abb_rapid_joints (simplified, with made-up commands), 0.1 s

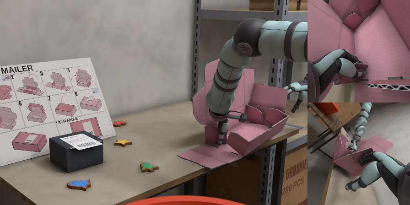R joints 81 78 -99 107 19 12 45, 512 -192 111, 35 29 -89, 34 84 41, 69, tips 12 -1 104, 18 80 105, 2 81 106. L joints 101 32 -129 70 6 10 96, 599 61 20, 11 0 -99, -51 86 -5, 0, tips 14 -30 105, 20 -39 104, 3 -40 102. Torso joints 238. Base. Camera -171 1102 471, 70 -67 -25, -69 -73 1
T_ROB_R: MoveAbsJ [80.9,77.7,-99.1,106.8,18.5,11.9,45.0], v10, fine, tool0;
T_ROB_R: g_MoveTo 68.9;
T_ROB_R: Set_thumb [12.5,-1.2,104.3];
T_ROB_R: Set_index [17.5,79.8,105.1];
T_ROB_R: Set_middle [1.8,80.8,105.6];
T_ROB_L: MoveAbsJ [101.0,31.5,-129.2,70.3,6.0,10.2,96.2], v10, fine, tool0;
T_ROB_L: g_MoveTo 0.0;
T_ROB_L: Set_thumb [13.9,-29.7,105.0];
T_ROB_L: Set_index [20.0,-39.3,103.7];
T_ROB_L: Set_middle [3.3,-40.4,102.4];
Set_torso [237.7];
Set_base [0.0,0.0,0.0];

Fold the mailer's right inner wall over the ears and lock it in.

T_ROB_R: MoveAbsJ [83.5,76.5,-101.4,107.3,19.6,9.0,47.7], v150, fine, tool0;
T_ROB_R: g_MoveTo 72.0;
T_ROB_R: Set_thumb [12.6,-0.8,104.3];
T_ROB_R: Set_index [18.5,79.8,105.1];
T_ROB_R: Set_middle [3.8,86.1,104.6];
T_ROB_L: MoveAbsJ [98.1,30.5,-128.1,68.0,5.3,10.2,94.9], v150, fine, tool0;
T_ROB_L: Set_thumb [15.4,-54.0,95.0];
T_ROB_L: Set_index [16.8,-31.2,99.8];
T_ROB_L: Set_middle [3.5,-38.8,101.4];
Set_torso [236.4];
